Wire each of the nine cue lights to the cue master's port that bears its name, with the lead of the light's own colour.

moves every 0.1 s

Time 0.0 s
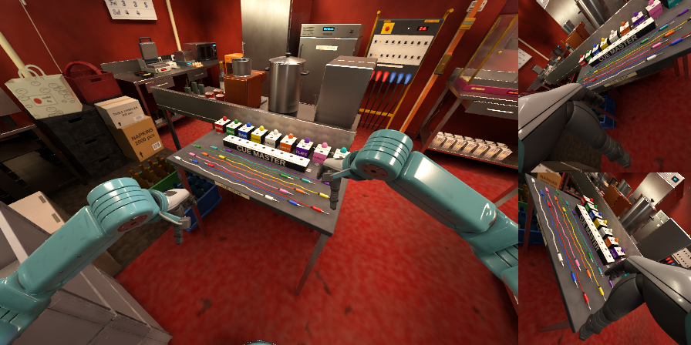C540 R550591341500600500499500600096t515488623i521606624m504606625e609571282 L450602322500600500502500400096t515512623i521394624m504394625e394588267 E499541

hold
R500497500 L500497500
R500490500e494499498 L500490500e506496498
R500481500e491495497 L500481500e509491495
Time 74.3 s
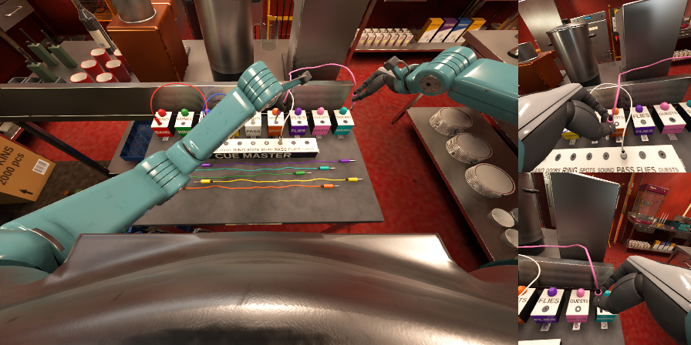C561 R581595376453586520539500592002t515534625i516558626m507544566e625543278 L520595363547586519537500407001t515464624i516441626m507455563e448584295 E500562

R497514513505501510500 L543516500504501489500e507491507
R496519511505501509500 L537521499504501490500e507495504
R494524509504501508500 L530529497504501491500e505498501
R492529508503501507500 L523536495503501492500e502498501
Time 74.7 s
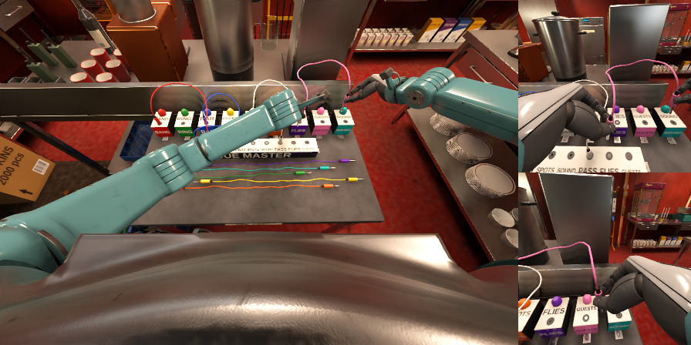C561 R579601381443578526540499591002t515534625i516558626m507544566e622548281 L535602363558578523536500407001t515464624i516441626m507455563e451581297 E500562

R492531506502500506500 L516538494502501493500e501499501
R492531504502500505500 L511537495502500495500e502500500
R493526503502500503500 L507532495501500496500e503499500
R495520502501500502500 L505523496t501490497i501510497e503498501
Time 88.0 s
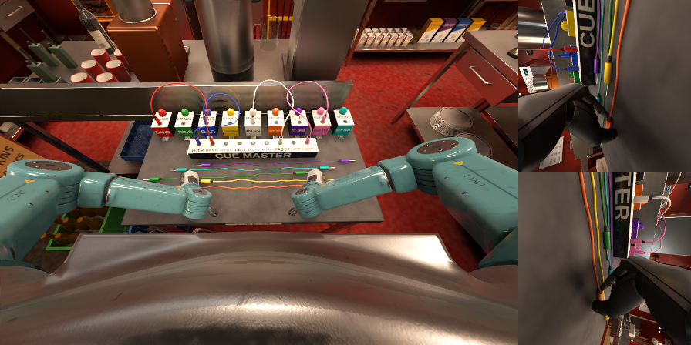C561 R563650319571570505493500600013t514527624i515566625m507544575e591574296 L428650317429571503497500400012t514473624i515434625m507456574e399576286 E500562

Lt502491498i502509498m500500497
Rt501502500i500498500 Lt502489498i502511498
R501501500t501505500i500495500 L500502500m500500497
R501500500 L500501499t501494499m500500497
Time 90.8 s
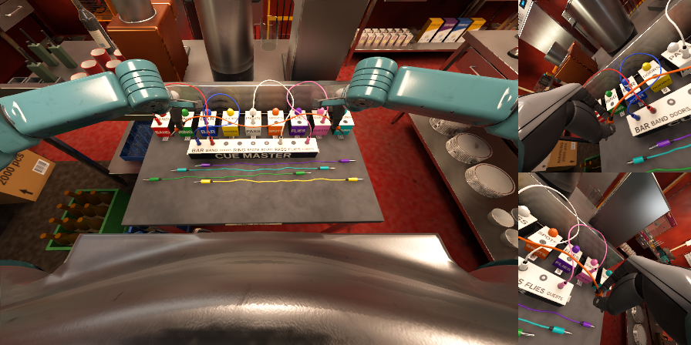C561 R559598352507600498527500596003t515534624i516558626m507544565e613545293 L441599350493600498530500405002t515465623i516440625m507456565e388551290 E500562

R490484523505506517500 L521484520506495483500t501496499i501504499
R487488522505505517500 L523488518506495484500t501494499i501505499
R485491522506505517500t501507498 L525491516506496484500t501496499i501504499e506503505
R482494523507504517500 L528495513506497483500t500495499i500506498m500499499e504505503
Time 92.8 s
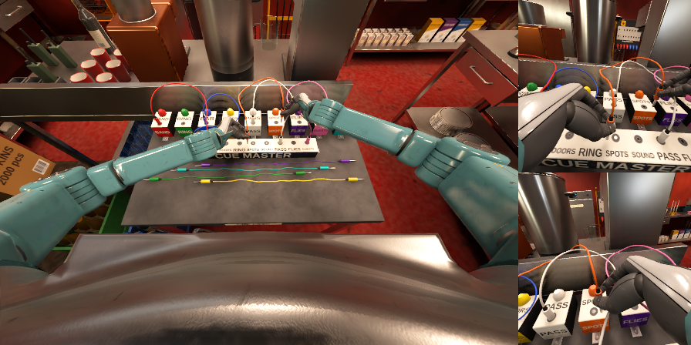C561 R525618383436571529541500591002t515534624i516559626m507545564e595572295 L488623359566571525536500407001t515465624i516440625m507456565e404582285 E500562

Rm500499502 L499500500
R499500500 L500500501501500500500
R493502502502501501500 L506501503503500499500
R488504504504501501500e489507502 L513502504504500498500
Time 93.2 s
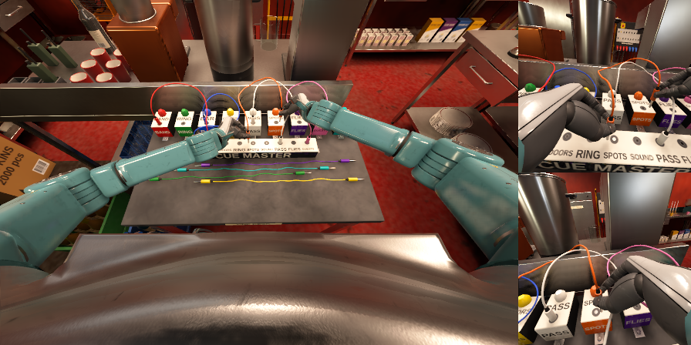C561 R524619384436570530541499591002t515534625i516558626m507544566e594573295 L489623360566570527536502407001t515465624i516440625m507456565e405583284 E500562

R489505504504500500500 L512504504504500498500
R493505503503499500500 L509505503
R497507501 L504506501501500499500
R499508500 L501507500
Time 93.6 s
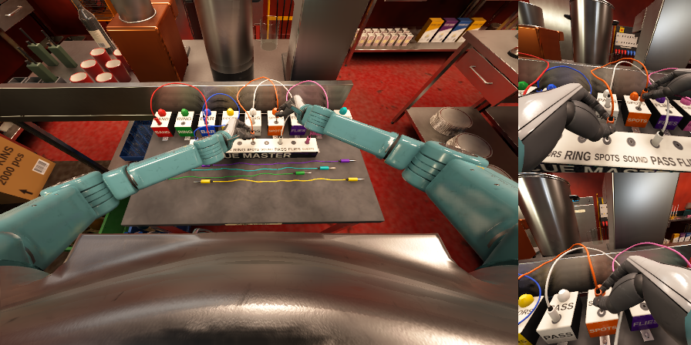C561 R521621385435569532541495591002t515534625i516558626m507544566e591575295 L493626361568567529536504407001t515465624i516440625m507456565e409586284 E500562

R500509500 L500509500
R500510500 L500510500
L500507500
hold
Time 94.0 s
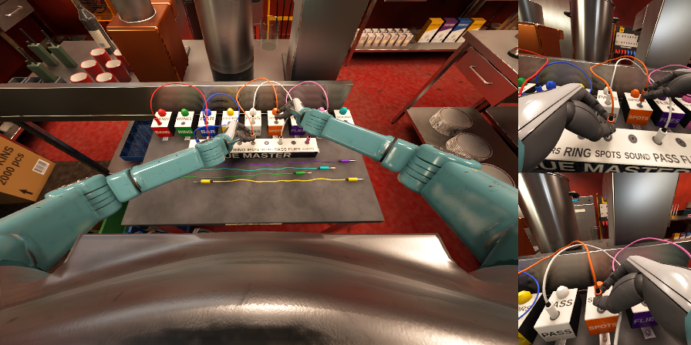C561 R521624385435569533541495591002t515534625i516558626m507544566e589577294 L493629362568567529536504407001t515465624i516440625m507456565e410587283 E500562

R500502500t500508498i501491498
Rt500507498i501492498 Lt500494498i501507498
Rt500508498i501491497 Lt500493498i501508498m499499499
Ri502490497 Lt500494498i501506498m500499499
Rt500506498i501494498m500500502 Lt500498499i500502499m500500499
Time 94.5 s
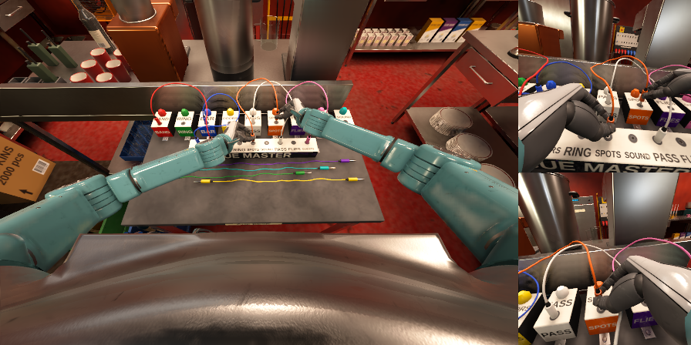C561 R521624385435569533541495591002t515534625i516558626m507544566e589577294 L493629361568567529536504407001t515464624i516440625m507455564e410587283 E500562

Rt500500499i500501499 Lt500501500i500499500m500501501
Rt499496499i499506499m499500507 Lt500502500i500498500m500501501
Rt499495500i499506499 Lt500502500i500498500
Ri499506500m500500505 Lt500503500i500497500
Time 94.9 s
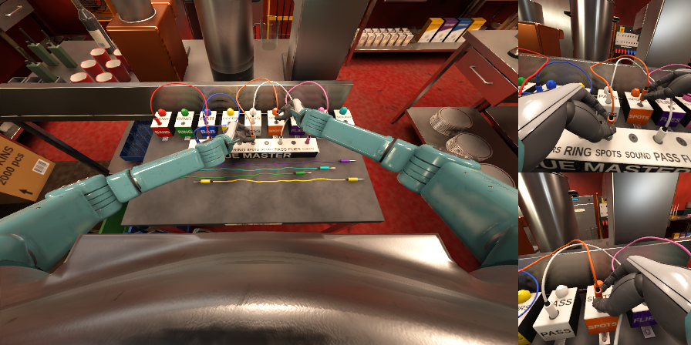C561 R521625385435569532541495591008t515530624i515563625m506544572e589577294 L493629361568567529536504407004t515467624i516438625m507456565e410588283 E500562

Rt500498500i500503500m500500502
Ri500501500m500500501 Lt500503500m500500504
R500498500m500500501 L500498501i499499500m500500505
R499491502497500500500 L501492502497500502500i499500500m500500503e499490510
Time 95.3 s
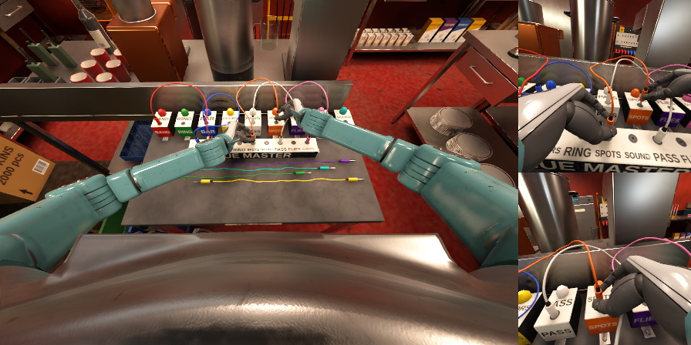C561 R521624385435569532541496591010t515529624i515564625m506544574e589577294 L493629361568568529536504407008t515470624i516436625m507457569e410587283 E500562

R498485503495500500500 L502487503494500503500m500500502e498485516
R499489502496500500500 L502490503m499500502e499489511
R500497500
L500499500m500500502
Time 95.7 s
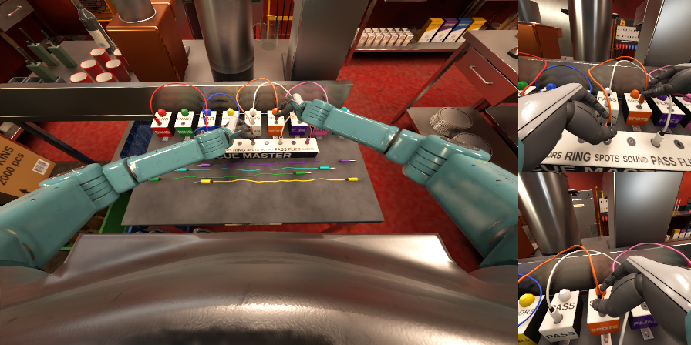C561 R520620385435571529541500591010t515529624i515564625m506544574e590573297 L493626362566571525536500407008t515470624i515436625m506457571e410583287 E500562

Lm500500502
Rt500502500i500498500 Lt500499500i500503500m500500503
R500500500t500504500i500496500 Lt500496500i501505500
L500499500i501505500
Rt500504500i500496500 Li501505500
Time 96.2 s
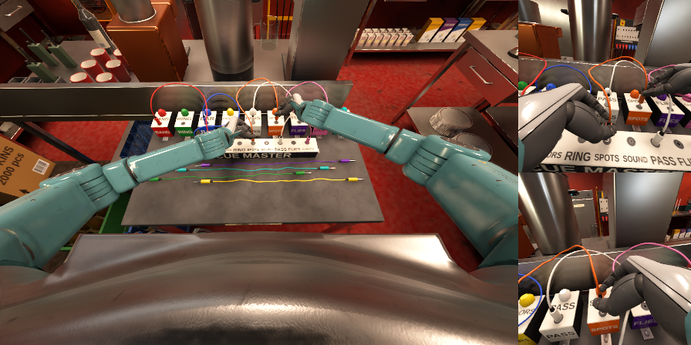C561 R520620385435571529541500591006t515532624i515562625m506544574e590573297 L493625362566571525536500407004t515468624i516439626m506457574e410583287 E500562

Rt500503500i500496500 Lt500497500i500505500
Rt500503500i500496500 Lt500497500i500505500
Rt500503500i501496500 Li500506500
R500499500t500504500i501496500 Lt500497500i501506499
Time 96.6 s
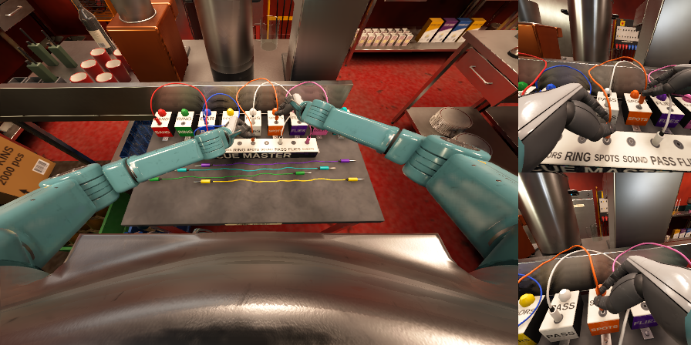C561 R520620385435571529541500591000t515535624i516558625m506544574e590573297 L493625362566571525536500407000t515464624i516444626m506457574e410583287 E500562

Rt500504500i501495500 Lt500499500i501503499
Rt500501500i500498500 Lt500494498i501506497m500500498
Rt501505498i501494498m500500498 Lt501490497i502510496m500500497
Rt501509497i501490496m500500497 Lm500500497
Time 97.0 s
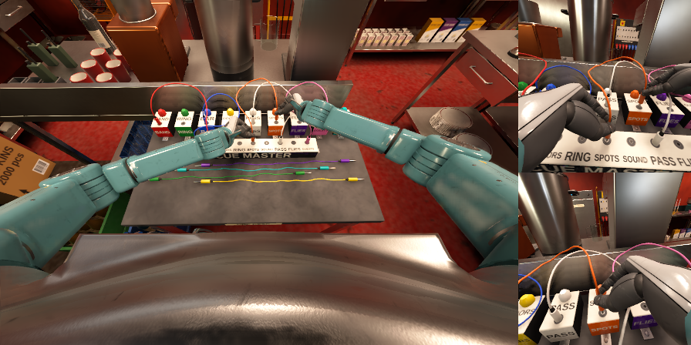C561 R520620385435571529541500591000t515537624i517555626m506544573e590573297 L493625362566571525536500407000t515464624i517447625m506457572e410583287 E500562

Rt501513496i502487495m500500497 Lm500500497
Rm500500497 Li501510497m500500497
Rm500500497 Lt501490497m500500497
Rm500500497 Li501511496m500500497
Rm500500497 Lm500500497
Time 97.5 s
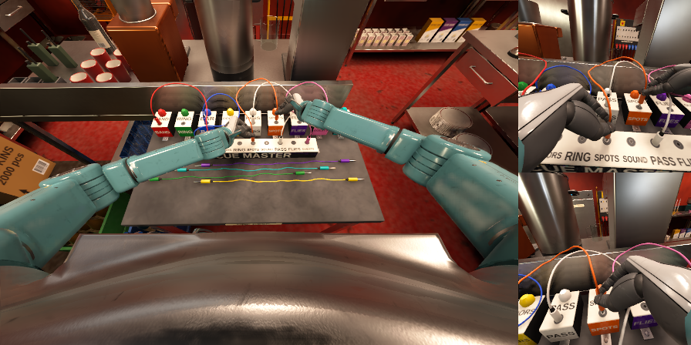C561 R520620385435571529541500591000t515538624i516555625m506544569e590573297 L493625362566570525536500407000t515464624i516447626m506457567e410583287 E500562

Lm500500497
R500502500m500500497 L500502500t501489497i502511496m500500497
R500505499 L500505499
R500508499m500500497 L499509499m500499498
R501511499 L499511500t501488496i502513495
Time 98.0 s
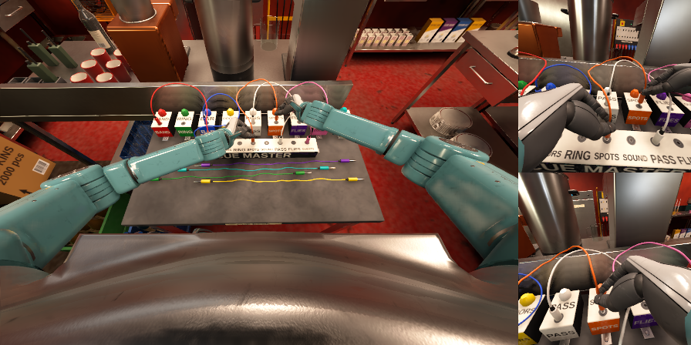C561 R520621385435570529540500591000t515538624i516554625m506544565e590573297 L493627362566570526535500406000t515464624i517447626m506456564e410584287 E500562

R501511500 L499511500m500499499
R501512499m500501498 L499512499
R501513498 L499513498
R500513499
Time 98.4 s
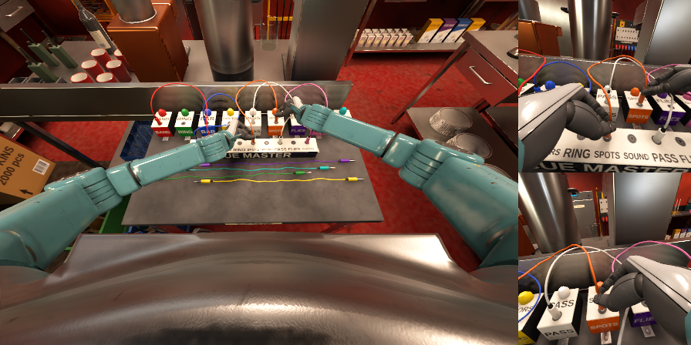C561 R520623385435570530540499591000t517538624i517555625m507545563e589575296 L494629362567570526535501406000t517463624i516447626m506455563e411585286 E500562

R500511499 L498510499
hold
hold
R500509499 L499510499
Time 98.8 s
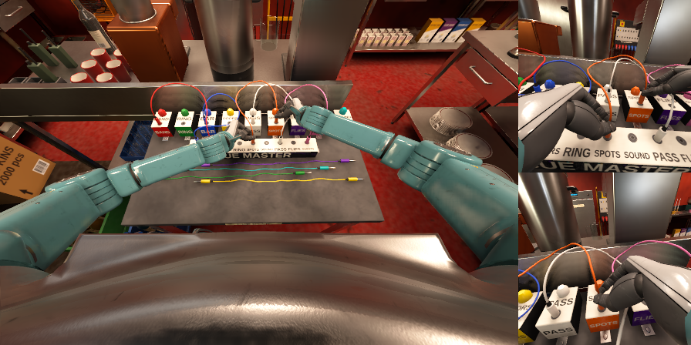C561 R520625385435570529541499591000t517538624i516555625m507545563e589575296 L493629362567570526535501406000t517463624i516447626m506455563e411586286 E500562

R500512500 L499513499
R500514499 L498514499
R500513499 L498514498
R500513499 L498514498
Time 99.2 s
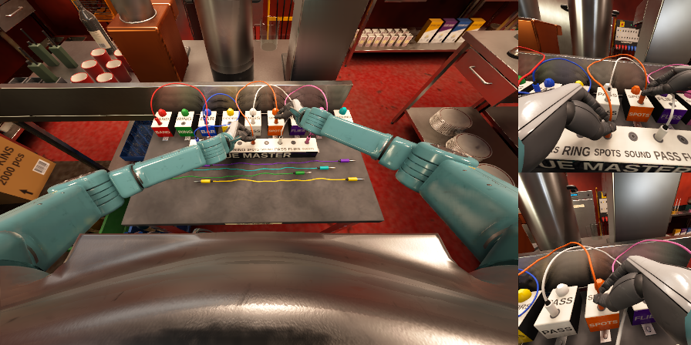C561 R520626386435569530541499591000t517538624i517555625m507545563e588576296 L493631363567569526535501406000t517463624i516447626m506455563e411586286 E500562

hold
hold
R500508499t499510496i502490496m500500501 L498508498t499490497i502511496m500500501
R501502499t498502498i500499498m500500502 L497503498t498497498i500501498m500502503
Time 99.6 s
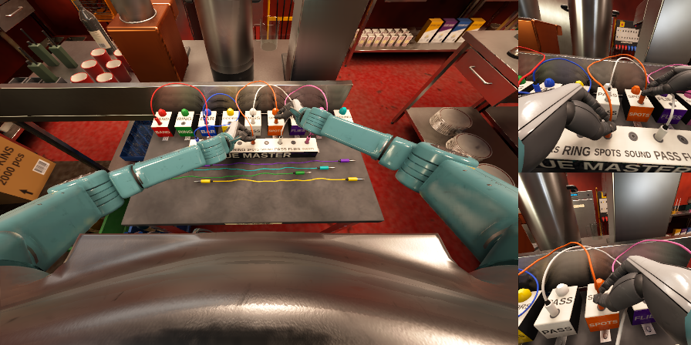C561 R520626385435570530541499591000t517538624i517555625m507545563e588576296 L493631362567570526535501406000t517463624i517447626m506455563e411586285 E500562

R505495497t498493500i499508500m500499506e509493501 L493496497t498506500i499491500m500500506
R510487495499500499500t498490500i498511500m500499506 L488488495t498509500i499488500m500501506
R516477491499500498500t498489501i498511501 L483479491499501502500t498510501i499488500e478484501
R519471488498498496500t499494500i499506500m500500502 L480474486498502504500t499505500i499493500m500500502e473479500
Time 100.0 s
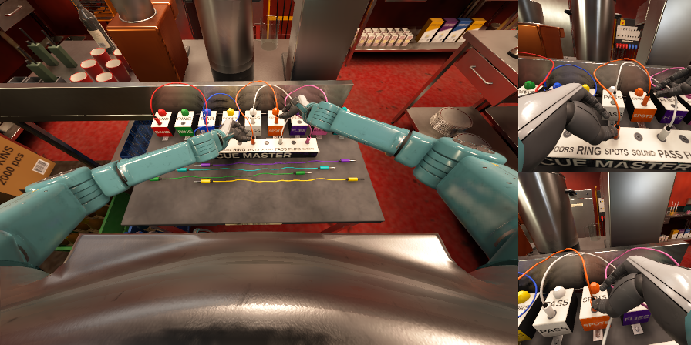C561 R526619382437572528541500591012t515528624i515566625m507544569e595572295 L488624359565572524535500406011t515472624i516435625m506457570e406583285 E500562

R521466485497496493500t500498500m500500502 L479471480497503507500m500500502e472476500
R522463482496494490500m500500502 L480471476496505510500m500500502e473474500
R524466478495492487500m500500502 L480474475496506513500m500500502e478473502
R526474476494491485500m500500502 L481478477495507515500i500501500m500500502
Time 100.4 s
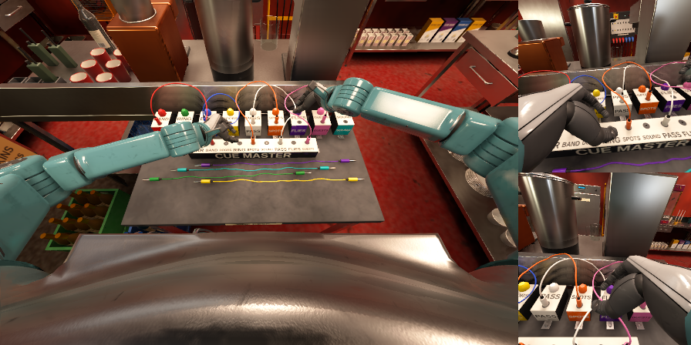C561 R536605373447583519532499595014t515527624i515567625m507544571e607559293 L478613349554582516528501404012t515472624i515433625m506457572e394572285 E500562

R529486473494492484500m500500502 L482485483495507516500m500500502
R532496471495492484500i500499500 L483492488496507516500m500500502
R534503470496491484500m500500502 L484496492496507517500
R535508470496491484500 L484498493496507517500
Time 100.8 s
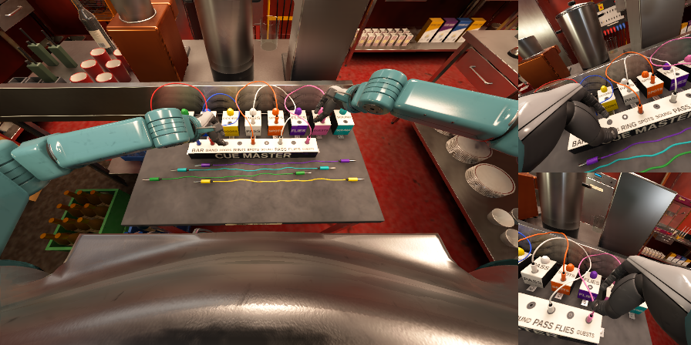C561 R551604360467594508520499598013t515527624i515566625m507544574e617550287 L470610343534594507518500402012t515473624i515434625m506457574e390564287 E500562

R535509469496491483500 L485499494497507517500
R535511469497492483500 L485501494497507517500
R534513471498493483500e515491480 L485504493498507516500
R533516473498493483500 L486507492499506516500
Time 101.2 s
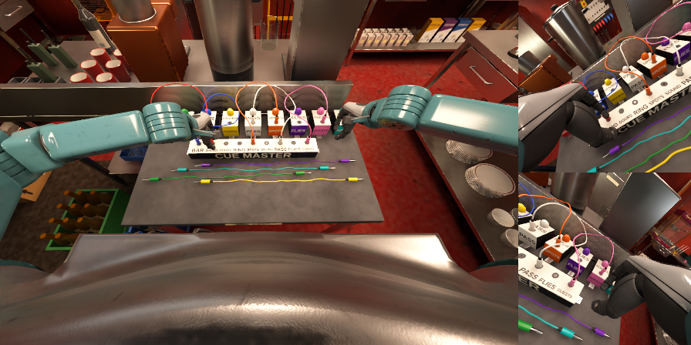C561 R567609347491600502508499600013t515527624i515566625m507544574e625546278 L462611340510599501508500400012t515473624i515434625m506457574e390560289 E500562

R531520476498494483500 L486514491499505517500
R530525478498494484500 L487520490499505517500e506501506
R529530481499495484500 L488527489499504517500
R526533484500497484500 L489531488499503517500
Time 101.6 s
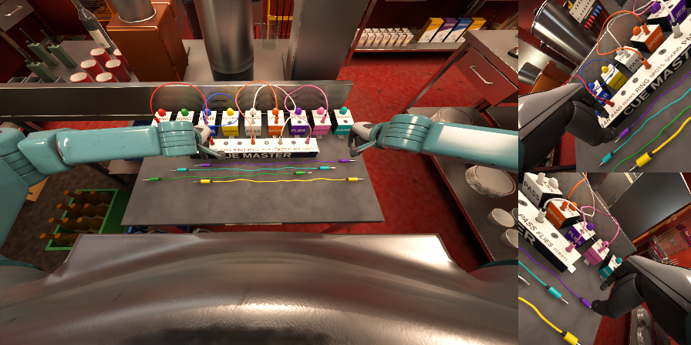C561 R580620338515599500500500600013t515527624i515566625m507544574e628547271 L456620335485599500501500400012t515473624i515434625m506457574e393561291 E500562

R522532488500498485500 L491532489500502515500
R518529490500498487500 L492529491500502512500
R513522493500498490500 L494522493500502509500
R508515496500499494500 L497514495500501506500
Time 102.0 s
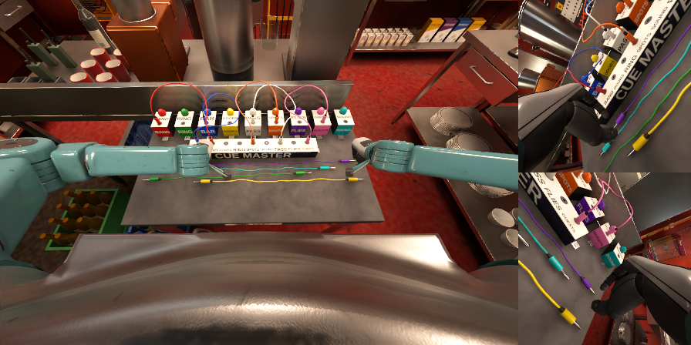C561 R588631334532595501497500600013t515527624i515566625m507544574e627551271 L452631332468595501498500400012t515473624i515434625m506457574e397567291 E500562

R503509498500500497500 L499508497500500504500
R501505499500500498500e498500504 L500505500
hold
hold
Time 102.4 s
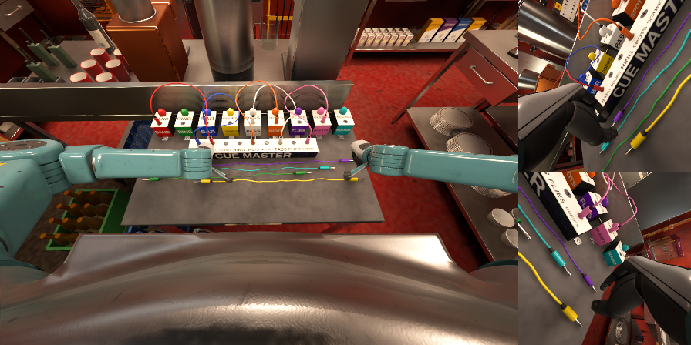C561 R589633334534594501497500600013t515527624i515566625m507544574e626552272 L452633331466594501498500400012t515473624i515434625m506457574e398568291 E500562

hold
R499506495500499493500 L501507494500500507500
R498513490501499487500 L502513488500501514500e521510509
R497516487501498484500 L503516486500501516500e526512509
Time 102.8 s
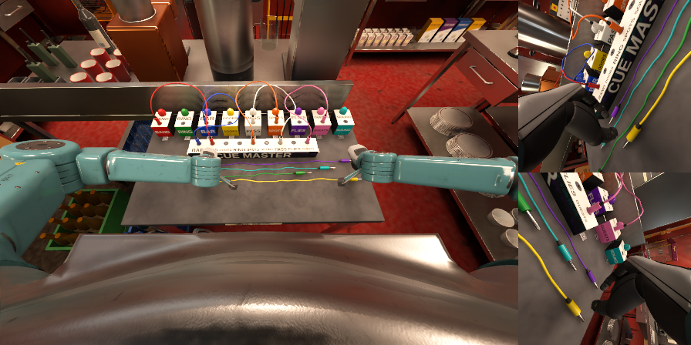C561 R589636331546589502496500600013t515527624i515566625m507544574e624555274 L452636328454589501498500400012t515473624i515434625m506457574e403570293 E500562

R497516487501498484500 L503515487501501516500
R497517488501498485500 L503517487501501515500
R497518490501499486500 L503517490500500514500
R498518493500499486500 L503518493500500513500
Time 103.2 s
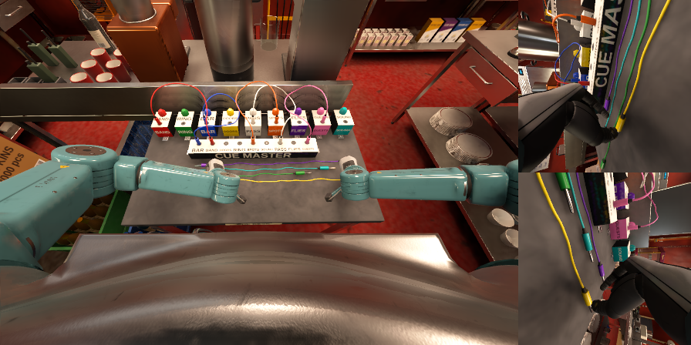C561 R588643326564577504493500600013t515527624i515566625m507544574e618563279 L453643323436577502497500400012t515473624i515434625m506457574e414577295 E500562

R498518496500499488500 L502518495501501512500
R499515498501500493500 L501515494500500507500
R500510499 L500510494500500502500
R500507500500500500500 L500507495
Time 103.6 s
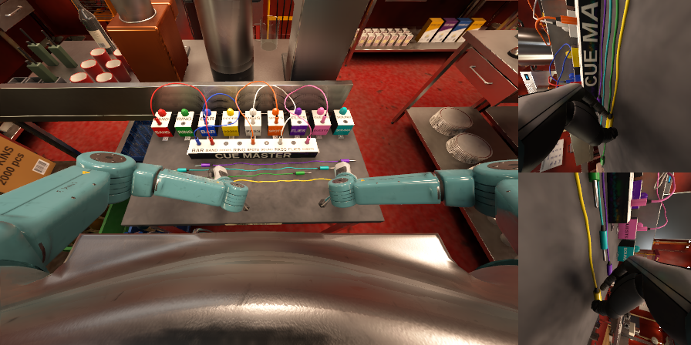C561 R588649325571570505493500600013t515527624i515566625m507544574e612569282 L453649321429571503497500400012t515473624i515434625m506457574e420582294 E500562

R500506500 L500506496
hold
R500502500 L500503498
Lt501501501
Lt502501501
Rt501502500i500498500 Lt502499501i501504500
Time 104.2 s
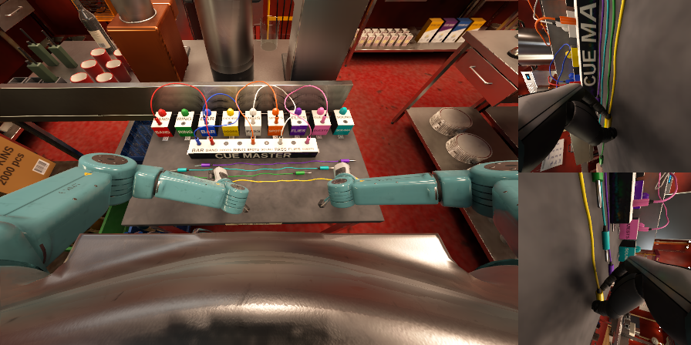C561 R588650326571570505493500600013t514527624i515566625m507544574e611570282 L453649321429571503497501400012t514472624i515433626m506457574e421582294 E500562

R500501500t501504500i500496500 L500502502t502496500i501506500
R500500500 L500501504t501495500
Rt501504500i501495500 L499501504t501494500i501507500
Rt501504500i501495500 Lt501495500i501507500
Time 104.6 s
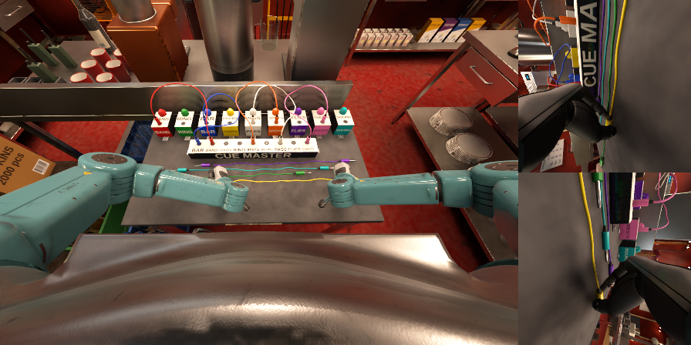C561 R588649326571570505493500600008t514530624i515563625m507544574e612570282 L453649322429571503497501400005t514468625i515438626m506457574e421582294 E500562

Rt501504500i501495500 L500501500t501495500i501507500
Rt501504500i501494500 Lt501499500
Rt500504500i501493499 Lt500496498i501507497
Rt500499500i501492499 Lt501491497i502511496m500500497
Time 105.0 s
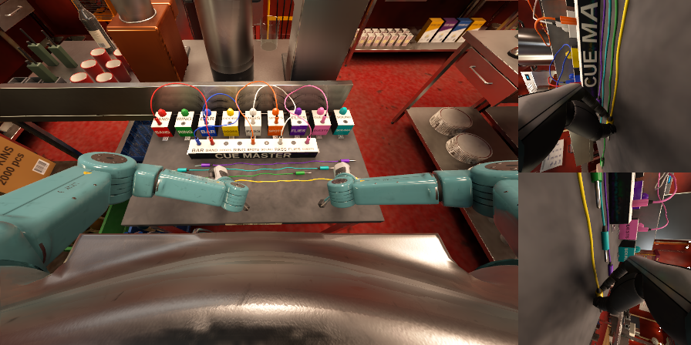C561 R588649326571570505493499600003t515534624i515560626m507544574e612570282 L453649322429571503496501400002t515466625i515441627m506457574e421582294 E500562

Rt500503499i501494498 Lt501487496i502514495
Rt501508497i502491496m500500497 Li502513496m500500497
Rt502514496i502489496 Lm500500497
R500496499499500501500i502489496m500500497e502495502 L500497499499500499500m500500497e498496503
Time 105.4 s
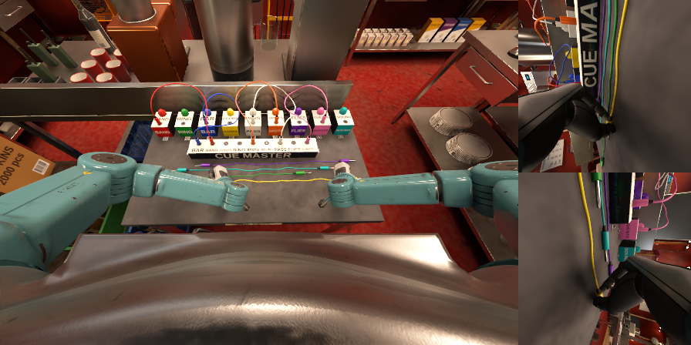C561 R588649326571570505493499600002t515534624i516558625m507544573e612570282 L453649322429571503496501400001t515465624i516441626m507456571e421582294 E500562

R499486498499500503500t501512496m500500497e508489500 L501487498499500497500i502513495m500500497e494492505
R498474501500501505500t501507498i501492498m500500497e513483497 L500474501500499495500t501490497i502511496m500500497e487487506
R495464504500502508500t501504499i501495499m500500497e515479496 L497464505500497492500t501494498i501507498m500500497e479482505
R492459511499505511500m500500497e513477498 L493459513500495489500t501492497i501508497m500500497e473477504
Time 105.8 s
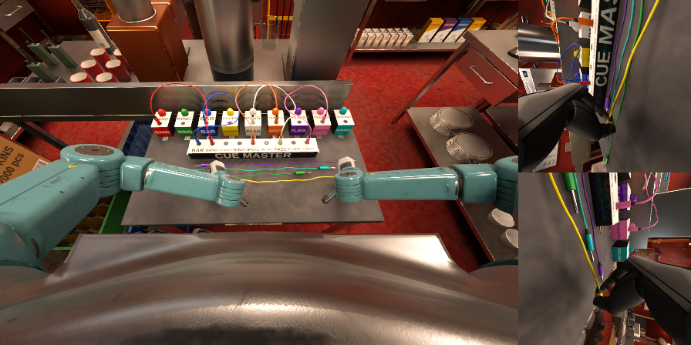C561 R587639326565576504494499600002t515534624i516559626m507544569e616563281 L453639322435576501498500400001t515466624i516442626m507456567e415577296 E500562

R489457520499507513500i501494498m500500497e508478503 L488457522500493487500t501490497i501509497m500500497e470474503
R486457525500509514500t500505499m500500497e504480507 L485458528500492487500t501489497i502511497e470473501
R485459526500509514500m500500499e500482508 L484459529501492486500t501488496i502511496m500499498e472474498
R483461525501509514500i500495498 L485461528502491486500t501489497
